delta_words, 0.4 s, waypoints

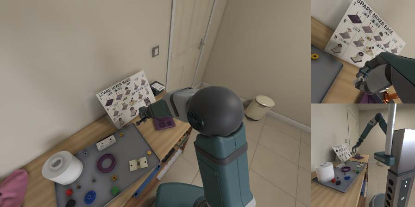R -78 632 476, -4 100 3, -45 -5 89, 7, tips 15 36 124, 24 57 125, 6 58 125. Base. Camera 780, 0 71 70, 100 0 0

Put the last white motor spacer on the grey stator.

R right 114 up 72 away 102 cw 15 close 7t501510497i499495498m500496498 B500500500
